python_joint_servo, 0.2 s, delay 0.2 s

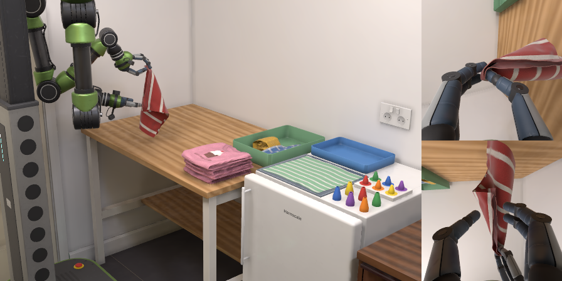R joints -65 -11 105 -77 -95 -15, 438 37 231, 93 20 -31, -21 98 0, 40, tips 0 -29 145, 12 28 147, -12 28 147. L joints -24 0 135 -7 -112 12, 528 72 368, 89 -13 -43, -43 6 -90, 0, tips 0 -6 141, 12 -16 147, -12 -24 145. Torso joints 746. Base. Camera -856 -2229 956, 57 75 -33, 80 -61 0
right.servo_j([-1.127, -0.184, 1.828, -1.338, -1.653, -0.263])
right.gripper.move(0.040)
right.move_thumb(0.000, -0.029, 0.145)
right.move_index(0.012, 0.028, 0.147)
right.move_middle(-0.012, 0.028, 0.147)
left.servo_j([-0.423, -0.003, 2.364, -0.125, -1.948, 0.213])
left.gripper.move(0.000)
left.move_thumb(0.000, -0.006, 0.141)
left.move_index(0.012, -0.016, 0.147)
left.move_middle(-0.012, -0.024, 0.145)
torso.move(0.746)
base.move(0.000, 0.000, 0.000)

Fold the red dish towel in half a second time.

right.servo_j([-1.112, -0.174, 1.814, -1.337, -1.638, -0.263])
left.move_thumb(0.000, -0.013, 0.137)
left.move_index(0.012, -0.001, 0.141)
left.move_middle(-0.012, -0.023, 0.144)
